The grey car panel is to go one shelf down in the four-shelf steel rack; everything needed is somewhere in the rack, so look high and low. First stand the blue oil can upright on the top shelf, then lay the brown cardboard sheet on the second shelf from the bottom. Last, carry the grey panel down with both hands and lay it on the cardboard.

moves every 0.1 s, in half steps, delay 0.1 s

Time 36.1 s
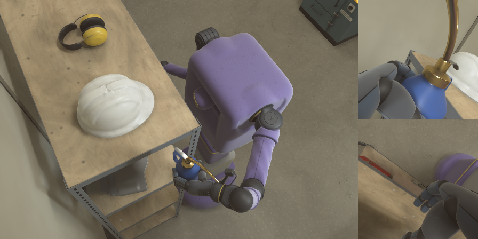C563 R467947540419545461545589509050t517508606i526573606m507573606e547875515 L515746330462541583591500541071t517509604i526423607m507423607e581795327

R501476502e491466499 L503474503e500478500
R503484501e495480498 L503482503
hold
hold
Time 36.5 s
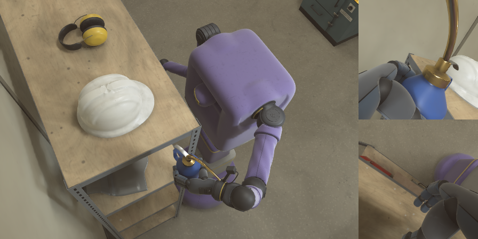C563 R467943540419545461545589509050t517508606i526573606m507573606e545868515 L515742330462541583591500541071t517509604i526423607m507423607e581790327

hold
hold
hold
L495486526501502502500
L488474550502504504500
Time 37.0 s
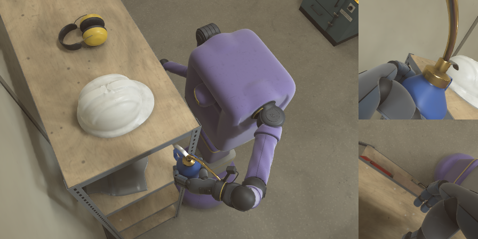C563 R467943540419545461545589509050t517508606i526573606m507573606e545868514 L515742330462541583591500541071t517509604i526423607m507423607e581790327

L482466568500504504500
L482464577500506504500
L479466582502506504500
L479472582502506504500
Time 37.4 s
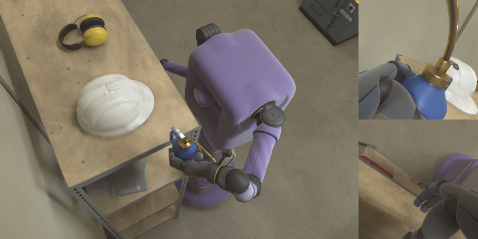C563 R467943540419545461545589509050t517508606i526573606m507573606e545868514 L511736345464539585593502538071t517509604i526423607m507423607e576789329

R501498502 L479480580
L477488581501502502500
L476496583
L476502583
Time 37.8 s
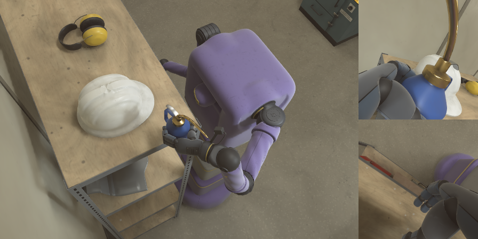C563 R467943540419545461545589509050t517508606i526573606m507573606e545868515 L505733361466538586593504536071t517509604i526423607m507423607e569788332

L477504583
L477510581
L481522566
L487534547
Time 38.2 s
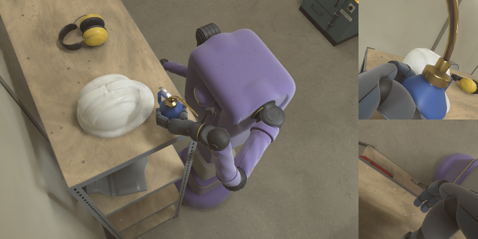C563 R467943540419545461545589509050t517508606i526573606m507573606e545868515 L499735379466538586593503536071t517509604i526423607m507423607e563789336

L493536526
L500530511
L504516500
hold
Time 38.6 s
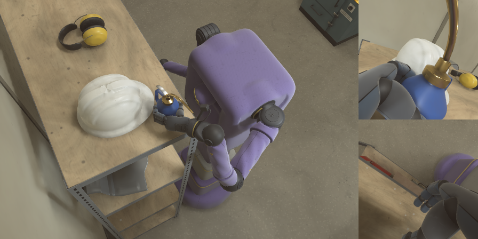C563 R466943540419545461545589509050t517508606i526573606m507573606e545868515 L497743384466538586593503536071t517509604i526423607m507423607e562795337

L503500501
hold
Lt499475504i500525496m500515499
Lt499492502i500508500m500505500
Lt500501499i500499500m500499500
Lt500503498i500497500m500497500
Lt498504498i500495500m500495500
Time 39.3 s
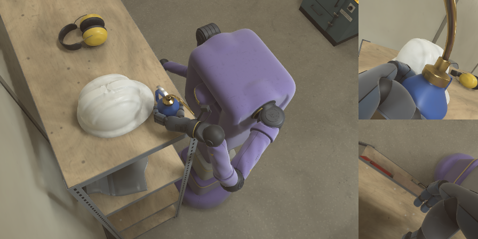C563 R467943540419545461545589509050t517508606i526573606m507573606e545868515 L497743383466538586593504536074t518511604i526422608m507422608e562796337

Lt500513493i500474492m500476493
Lt500520483i500472489m500475491
Lt499515488m500477489
Lt499507493
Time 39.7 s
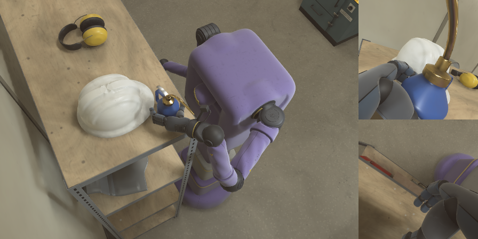C563 R466943540419545461545589509050t517508606i526573606m507573606e545868515 L497743383466538586593503535083t518524598i526402603m507402603e562796337

Lt499499501m500496497
L506496498t500497503i500499499
L512488482
L521478461t500498502
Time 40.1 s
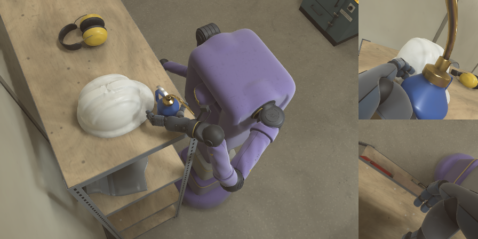C563 R467943540419545461545589509050t517508606i526573606m507573606e545868515 L497743383466538586593503535083t517529592i526392597m507392597e562796337

L530470442
L537468431
L542472422
L546480417500498500500
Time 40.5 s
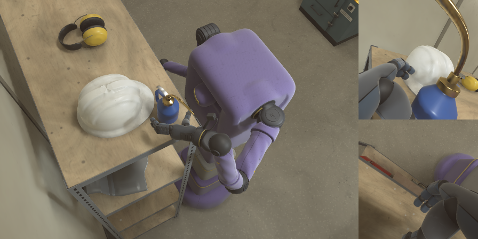C563 R467943540419545461545589509050t517508606i526573606m507573606e545868515 L502738372466538586593503536083t517527594i526392596m507392596e566792334

L548490416
L549498418500498500500
L546502423500498500500
L543500431500496500500
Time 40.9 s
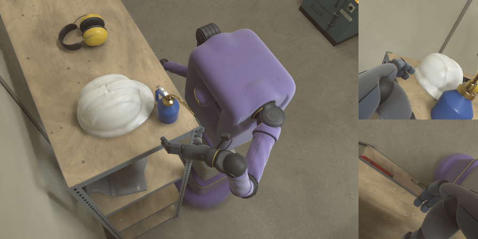C563 R467943540419545461545589509050t517508606i526573606m507573606e545868515 L512736354465538586593503537083t517527594i526392596m507392596e575791329

L536500444
L526500459500498500500
L515500479
hold
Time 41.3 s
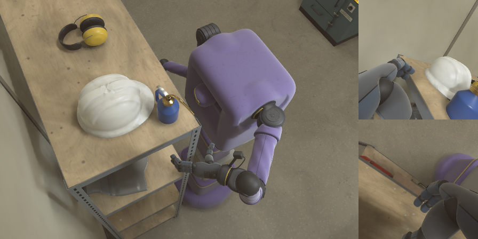C563 R467943540419544461545589509050t517508606i526573606m507573606e545868515 L519736341463537585592504539083t517527594i526392596m507392596e581791327

L502498504
hold
hold
hold
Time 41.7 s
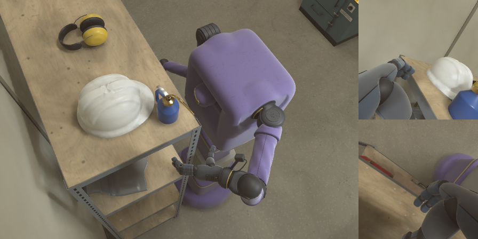C563 R467943540419545461545589509050t517508606i526573606m507573606e545868515 L520736340463537585592504539083t517527594i526392596m507392596e581791327

R503500501 L503498503
R503504501e499506498 L503504501e496506502
R501510502e498514496 L503510501e496514502
R501518502e497522497 L502518504e496520502
R501524502e497526497 L502522504e498526501
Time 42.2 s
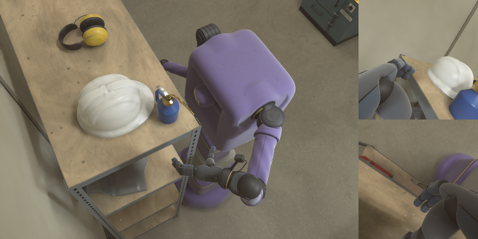C563 R467944540419545461545589509050t517508606i526573606m507573606e545869514 L520738339463537585592504539083t517527594i526392596m507392596e581793327

R503530501e499532498 L502530504e498532501
R503536501e499538498 L503534503e498538501
R503542501e497542499 L503540503e500544500
R501548502e496542500 L503546503e502548499
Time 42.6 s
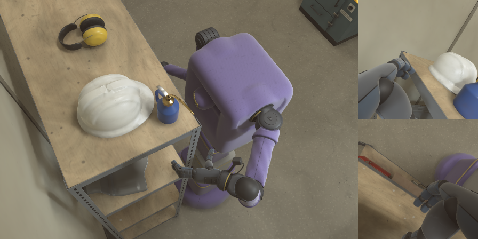C563 R467951540419544461545589509050t517508606i526573606m507573606e545876514 L520745339463537585592504539083t517527594i526392596m507392596e581799327

R501550502e494542500 L503548501e502550499
R501546502e496542500 L503546503e500548500
R502540504e497542499 L502540504e500542500
R502540504e497542499 L502540504e500542500
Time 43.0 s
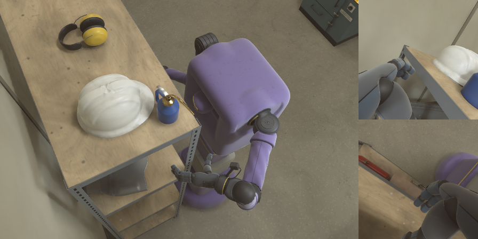C563 R467962540419544461545589509050t517508606i526573606m507573606e544885514 L520755339463537585592504539083t517527594i526392596m507392596e581810327

R503542501e499542498 L503540503e498544501
R501540502e499542498 L503540503e498542501
R501542502e497542499 L503540501e498542501
R501540502e499542498 L501538502e498540501
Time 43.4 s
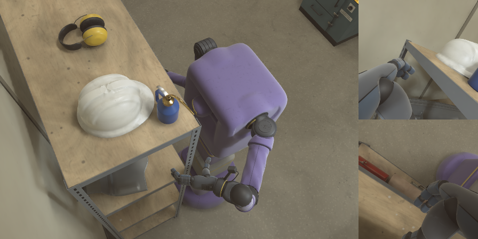C563 R467971540419544461545589509050t517508606i526573606m507573606e544894514 L520764340463537585592504539083t517527594i526392596m507392596e581819327

R500540500e499542498 L502538504e498542501
R502538499e499542498 L503538503e497542499
R503538501e499542498 L503538503e497540499
R501540502e497542499 L503540503e499542498
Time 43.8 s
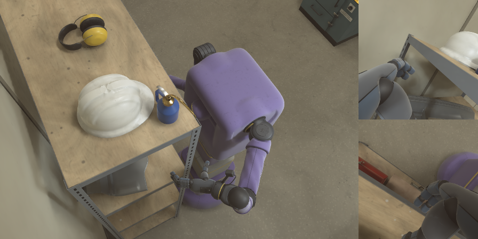C563 R467980540419544461545589509050t517508606i526573606m507573606e543904514 L520774339463537585592504539083t517527594i526392596m507392596e581828326

R501542502e497542499 L502540504e499544498
R501538502e499542498 L501538502e497540499
R501542502e499542498 L501542502e497544499
R503542501e499544498 L503542501e497544499
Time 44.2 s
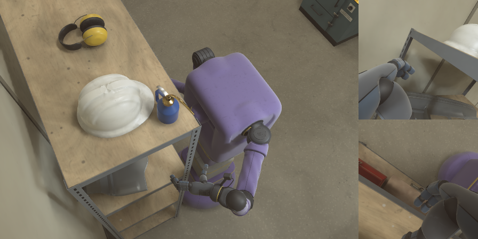C563 R467989540419544461545589509050t517508606i526573606m507573606e543913513 L520782339463537585592504539083t517527594i526392596m507392596e581837326

R501542502e497542497 L503542503e499544498
R503542501e497542497 L503540503e499542498
R503540501e499542498 L502538504e497542499
R503538501e501542497 L501536502e496540500
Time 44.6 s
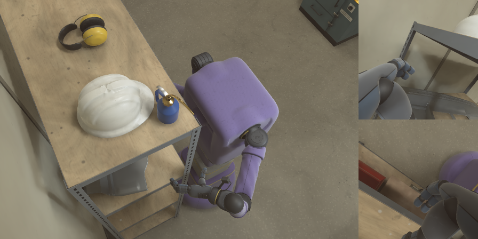C563 R467998540419544461545589509050t517508606i526573606m507573606e543922513 L520792339463537585592503539083t517527594i526392596m507392596e581847326

R501540502e499542498 L501540502e497542499
R500540500e498542496 L503540503e497544497
R501540502e497542497 L503540503e497544497
R503540501e498542496 L503538501e497540497
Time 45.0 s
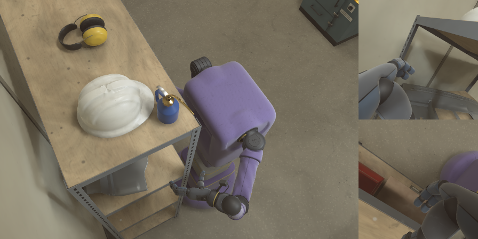C563 R467999540419544461545589509050t517508606i526573606m507573606e543931513 L520801339463537585592503539083t517527594i526392596m507392596e580856325

R501540502e499542498 L501538502e497542497
R501540502e499542498 L501540502e497542497
R501540502e499542498 L502540504e497544497
R501540502e498542496 L503538503e497542497
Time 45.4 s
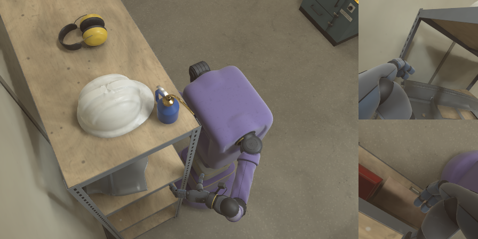C563 R467999540419545461545589509050t517508606i526573606m507573606e542940512 L519810339463538585592504539083t517527594i526392596m507392596e580866325

R502542499e498542496 L503540501e497544497
R500540500e497542497 L503540501e497544497
R501540502e497542497 L503540503e496544495
R501540502e497542497 L502540504e496544495
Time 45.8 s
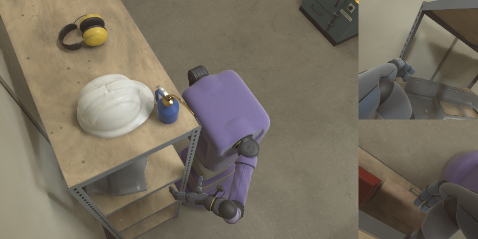C563 R467999540419545461545589509050t517508606i526573606m507573606e542949512 L520819339463538585592504539083t517527594i526392596m507392596e579875324

R503540501e498542496 L501538502e496542495
R500540500e498542496 L503538501e496542495
R501538502e498542496 L503538503e496542495
R501534502e498542494 L503534503e495540493
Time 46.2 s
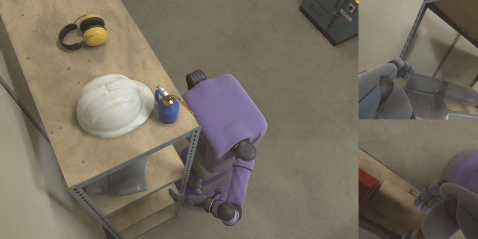C563 R467999540419544461545589509050t517508606i526573606m507573606e542958511 L520828339463538585592503539083t517527594i526392596m507392596e579884323

R501530502e501542493 L503526503e493534494
R500524500e501534493 L503520503e494526496
R502516499e500522496 L503514503e497520497
R501508502e497510499 L503508503
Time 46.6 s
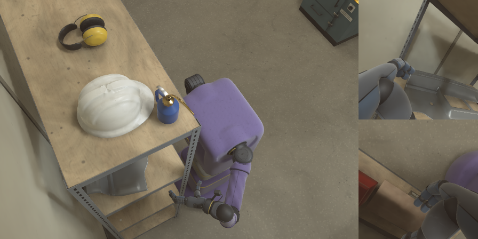C563 R467999540419545461545589509050t517508606i526573606m507573606e542967510 L520835339463538585592503539083t517527594i526392596m507392596e578892321

R501504502 L503504503
hold
hold
hold
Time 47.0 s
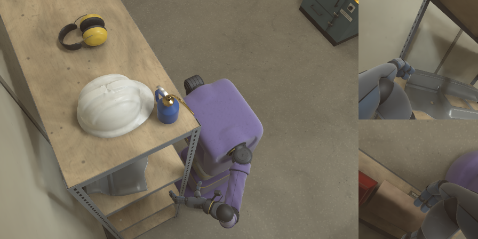C563 R467999540419544461545589509050t517508606i526573606m507573606e542968510 L520836339463538585592504539083t517527594i526392596m507392596e578893321

R501502502 L501500502
R501508502e499508498 L501506502e501508497
R503516501e498518496 L501514502e500518496
R502524499e498526496 L501524502e498528496
R500530500e498532496 L501532502e496536495
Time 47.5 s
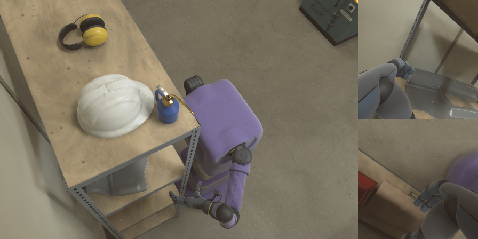C563 R467999541419545461545589509050t517508606i526573606m507573606e541970510 L520838339463538585592504539083t517527594i526392596m507392596e578895321

R501538502e497540497 L501540502502500499500e495544493
R501546502e495544498 L501546502e497548493
R503552501e493544499 L500552500e499554492
R501548502502500499500e493542499 L500548500e499552492
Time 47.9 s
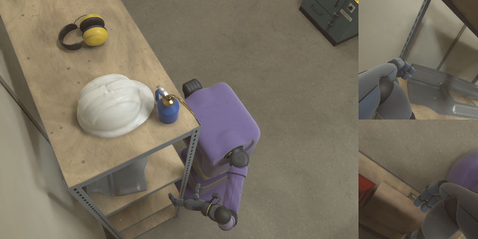C563 R467999540419545461545589509050t517508606i526573606m507573606e541978509 L519847339463537585592503539083t517527594i526392596m507392596e578904319

R501542502e495542498 L501542502e497544493
R503540501e496542495 L502538504e494542491
R503542501e496542495 L502538504e493544492
R500542500e495542498 L501540502e494544491
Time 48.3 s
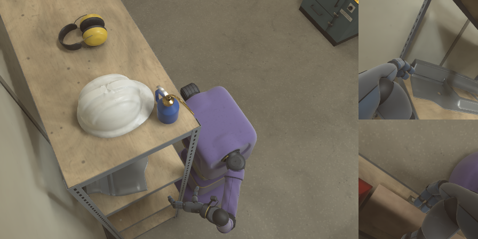C563 R467999541420545461545589510050t517508606i526573606m507573606e540987509 L519857339463537585592503539083t517527594i526392596m507392596e577915317

R501542502e495542498 L500542500e496544491
R503540501e497542497 L503540501e494544491
R503540501e497542497 L503540501e493544492
R502540499e496542495 L501538502e492542490
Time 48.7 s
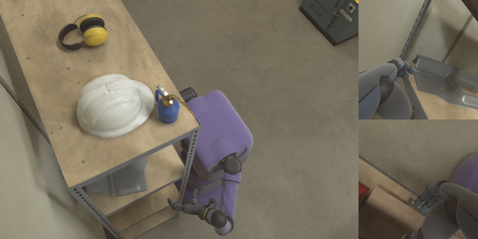C563 R467999541420545461545589509050t517508606i526573606m507573606e539996508 L519867339463537585592503539083t517527594i526392596m507392596e577924315

R501542502e494542496 L501540502e494544490
R501540502e495542498 L501540502e494544490
R501542502e495542498 L501542502e494546490
R500540500e496542495 L503538501e494542490
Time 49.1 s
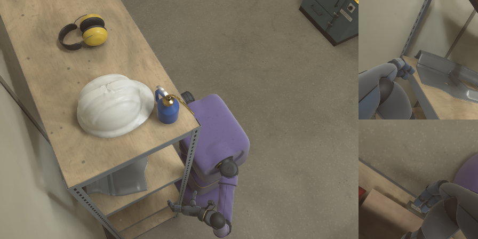C563 R467999541420545461545589509050t517508606i526573606m507573606e538999507 L519876339463537585592503539083t517527594i526392596m507392596e576934313

R500540500e494542496 L503538503e494544490
R502540499e494540496 L503540503e494544490
R501538502e495538498 L501538502e494542491
R501540502e493538499 L501538502e496542491
